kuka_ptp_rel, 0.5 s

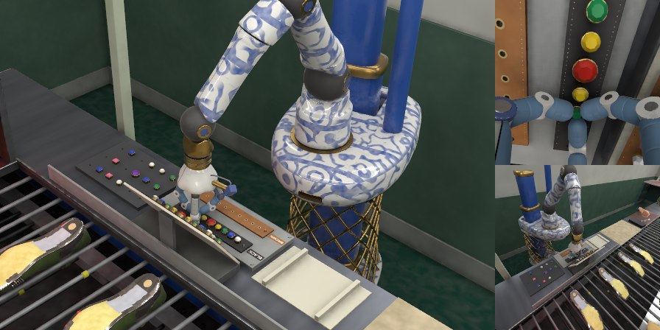R joints 3 30 -25 119 18 34 0, 420 -165 12, -1 -3 -100, 78 -63 1, 9, tips 0 -13 132, 11 6 132, -10 6 132. Torso joints 464. Base. Camera 1563 471 1068, -75 -34 -57, -42 91 2

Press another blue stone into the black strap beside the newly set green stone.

PTP_REL {A1 2.06, A2 -3.13, A3 -1.78, A4 0.68, A5 -1.70, A6 2.21, A7 -1.71}
GRIP(22.3)
SET_thumb({thumb_x 0.0, thumb_y -6.5, thumb_z 1.1})
SET_index({index_x 6.5, index_y 4.6, index_z 1.8})
SET_middle({middle_x -7.0, middle_y 4.3, middle_z 1.5})
